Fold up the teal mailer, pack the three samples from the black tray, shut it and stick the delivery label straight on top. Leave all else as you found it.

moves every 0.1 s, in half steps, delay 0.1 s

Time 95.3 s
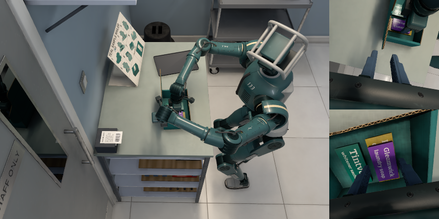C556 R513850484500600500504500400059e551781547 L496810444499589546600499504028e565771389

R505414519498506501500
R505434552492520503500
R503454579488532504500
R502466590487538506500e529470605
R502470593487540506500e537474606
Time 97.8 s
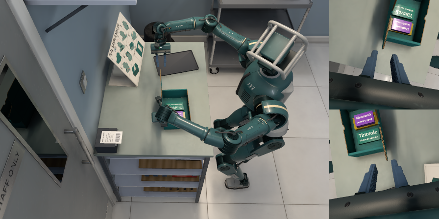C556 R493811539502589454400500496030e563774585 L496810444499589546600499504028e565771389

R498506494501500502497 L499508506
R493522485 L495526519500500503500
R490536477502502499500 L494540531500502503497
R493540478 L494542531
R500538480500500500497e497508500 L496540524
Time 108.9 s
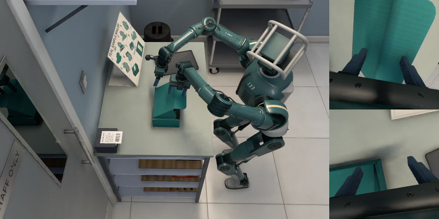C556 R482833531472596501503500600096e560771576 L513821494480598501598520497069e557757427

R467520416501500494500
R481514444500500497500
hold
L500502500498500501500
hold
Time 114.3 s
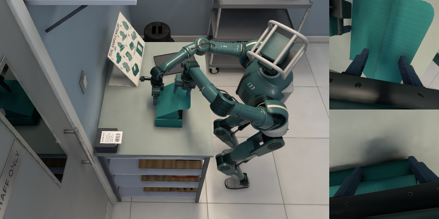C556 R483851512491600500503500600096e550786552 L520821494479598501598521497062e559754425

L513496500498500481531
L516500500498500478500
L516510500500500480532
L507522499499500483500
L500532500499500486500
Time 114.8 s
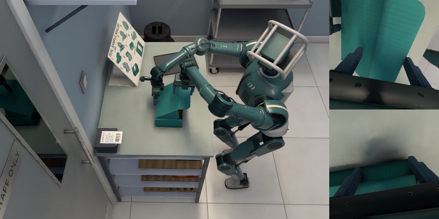C556 R483851512491600500503500600096e550786552 L523821494494600500600506497090e557756426

L497524500
hold
hold
hold
hold
L493484501500500500496
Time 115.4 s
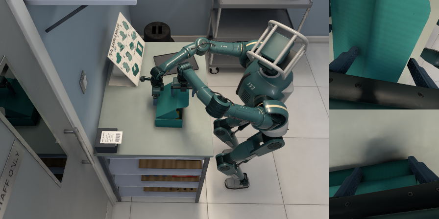C556 R483851512491600500503500600096e550786552 L523825494500600500600500497104e555760427

L487468500
L490474500
hold
L500500500
hold
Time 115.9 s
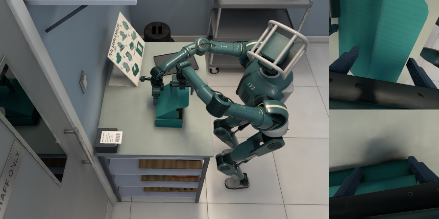C556 R483851512491600500503500600096e550786552 L521821494500600500600500497100e556759428

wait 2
L492504499499500493496
L485506497500500490500
L483508498
L484512500500500503500
L490520500500500513500
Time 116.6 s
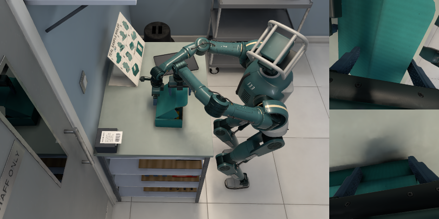C556 R483851512491600500503500600096e550786552 L518822493504600500600496497096e554761429

L496524501501500517500
L498514501501500512500
L500504500
Le503494500
hold
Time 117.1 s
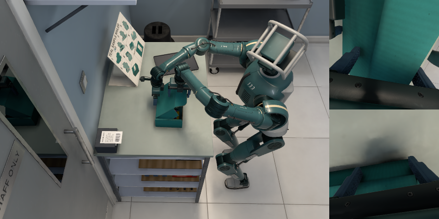C556 R483851512491600500503500600096e550786552 L517826494495600500600505497096e555761428

hold
L513508500499500493505
L524514499499500483506
L530520499500500480500
L527520499498500481500
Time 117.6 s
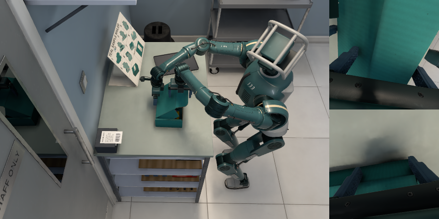C556 R483851512491600500503500600096e550786552 L520828493503600500600497497102e554762428

L517512499499500488500
L507506499
hold
hold
L493506501501500504500
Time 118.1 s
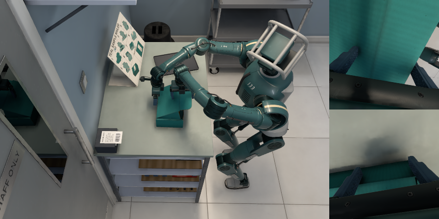C556 R483851512491600500503500600096e550786552 L523830493509600499600491497103e553764428

L483512501500500510503
L477518500502500519500
L478522502503500526500
L477522500502500529500
L476524499501500524500
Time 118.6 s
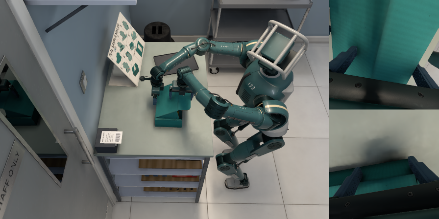C556 R482851513490600500504500600096e550786551 L519833494489599501599511496108e555761427

R503502498500498497500 L480518498501500514500
hold
hold
hold
L479510499500498513490e505492506
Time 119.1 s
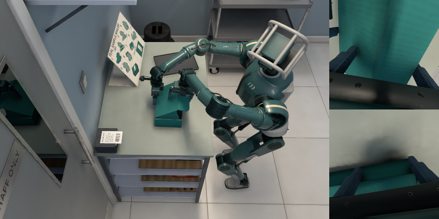C556 R482851513491600501505500600096e550786551 L518834494482598501598518496108e555760426

L466512499501498524490e509484508
L462512500501498524490e503492508
L462516500501500517490e498504507
L463518498501500514490e496506508
L468520498501498514490
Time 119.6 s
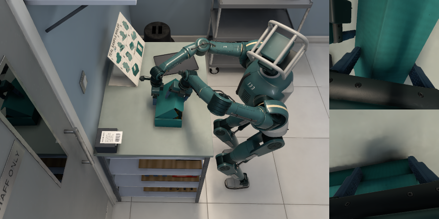C556 R482851513491600501505500600096e550787551 L509835494461592502592539496090e557757429

L468520498500498520490
L469520499500500523490
L479514499501500514500
L492510499501500502497
hold
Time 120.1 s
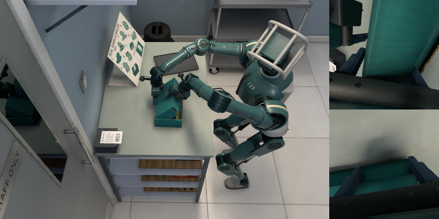C556 R482851513491600500504500600096e550786551 L504838494446584502584554497075e557756431

L499506498500500497500
hold
hold
L509502498499500483515
L518498496498500468530
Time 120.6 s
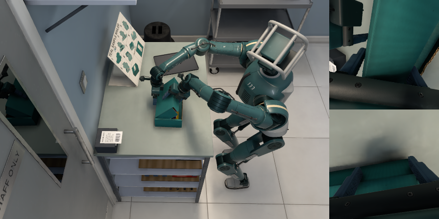C556 R482851513491600500504500600096e550786551 L504838494449586501586551497077e557757431

L528494496498498458500
L532484498498500456520
L536476500500500462500
L537470499501500469500
L534464498500500477500
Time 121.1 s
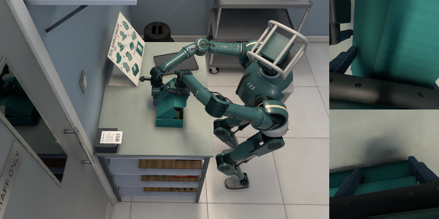C556 R482851512491600501503500600096e550787551 L512834494479598501598521497107e555760428

L530460499498500484490
L524458499499500488492
L524456499500500490483
L520454497499500493500
L516456500499500496500
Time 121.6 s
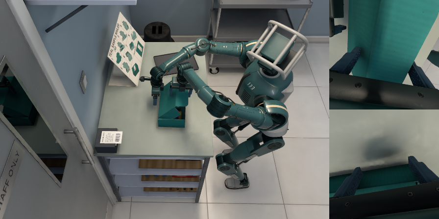C556 R483851512491600501503500600096e550786551 L520821493493600501600507496086e557757426

L508474501499500496500
hold
L500500500
hold
L499498498500500500492
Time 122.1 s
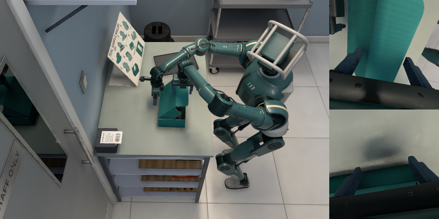C556 R483851512491600501503500600096e550786551 L521818493495600500600505496086e558756427

R507500499 L494486499e505490503
R516500500 L490478500500498500495
R518498501 L488496501
R517500499 L491522502501500502500
R510500500 L497534500501500504500
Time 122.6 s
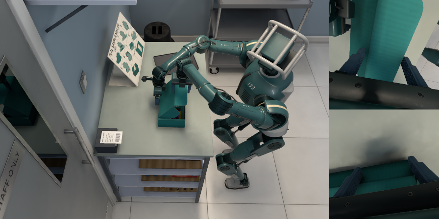C556 R486851512491600501503500600096e551785554 L519816493495600500600505497076e558755428

L504532499501500507500
L506534498500500510500
L503538498500500513500
L496540498501500517500
L489542499500500520490
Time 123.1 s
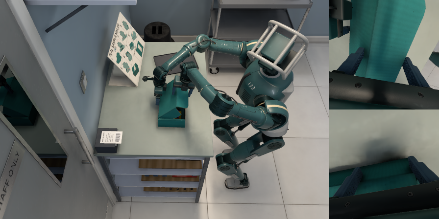C556 R486851512491600501504500600096e551784555 L520824494481598501598519496081e559755425

L484544500500498523500
L482546499500498526490
R503502498 L476548499500498526490e504492518
L479542499500498523490
L489534499501500512490
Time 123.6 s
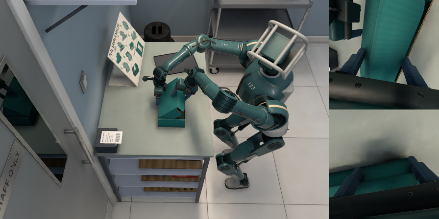C556 R486851512491600501505500600096e551784555 L515830494452588501588548497073e562750428

L496522498502500499490
L500516497498500491490
L502516499499498488490
L503518498499500488490
hold
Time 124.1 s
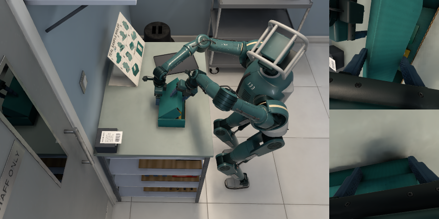C556 R486851512491600501505500600096e551784555 L514831494449586502586551497067e562749429

hold
L500524497498498468507
L495530497498498448510
R502502499 L490536497499500450500
L492532499501500466500
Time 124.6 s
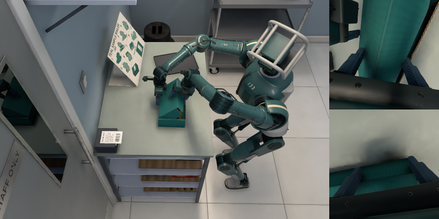C556 R487851512491600501504500600096e551784555 L513834494468595501595532497080e557756428

L497532500500500477490
hold
L504512499
hold
hold
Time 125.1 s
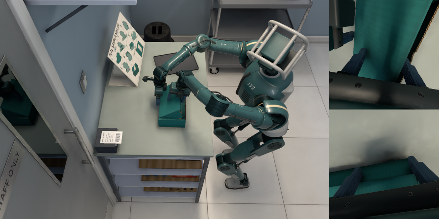C556 R487851512491600501503500600096e551784555 L512837494476597501597524496071e555760428

hold
L507510499499500506490
L512514499501500514490
L514514499501500517490
L517514499501498514490
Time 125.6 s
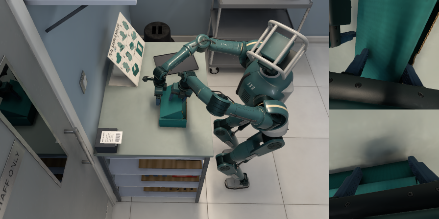C556 R487851512491600501503500600096e551784555 L513838494469595502595531496062e556758428

L517512499500500513500
L516512500500500510500e510484510
L510510500499500506500
hold
hold
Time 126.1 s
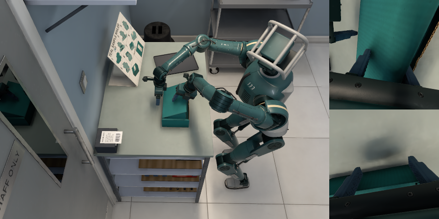C556 R487851512491600501503500600096e551784555 L516840494459591501591541497054e559754430

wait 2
L499506498499500493506
L496508498499500486513
L492508499500500480500
L493508501500500477507
L497510500499500476500
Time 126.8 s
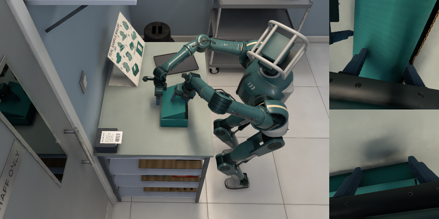C556 R487851512491600501503500600096e551784555 L515841494468595501595532497073e556758429

L502510499499500473508
L503510498499500476500
L508508497500500480507
L510508497499500483500
L509506498498500484500
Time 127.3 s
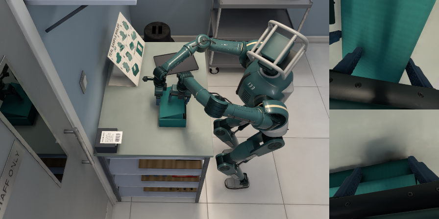C556 R487851512491600501503500600096e551784556 L516841494486599501599514497092e554763428

L509508498499500488500
L507506499
hold
hold
L507512499498500491509
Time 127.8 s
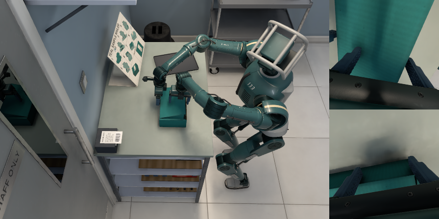C556 R487851512491600501503500600096e551784555 L517841494491600501600509497092e553764428

L510518500497500487510
L509522498500500490500
L503522498501500494500
L502524499
L502524499
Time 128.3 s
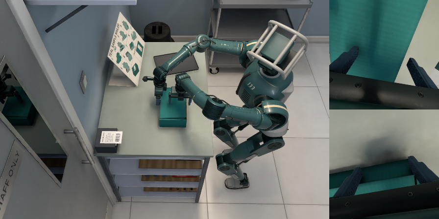C556 R487851512491600501503500600096e551784555 L519845493497600500600503496102e552767429

hold
L502514499
hold
hold
hold
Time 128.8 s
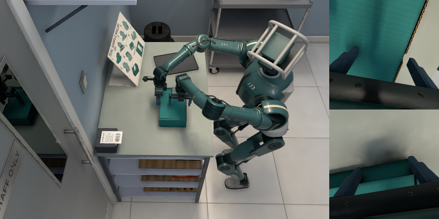C556 R487851512491600501503500600096e551784555 L519846494495600500600505497102e552767429

hold
R496502501
hold
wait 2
R492462516501500504500e507472512 L503486498
R486428531501500507484e513454523 L505462493499500496487
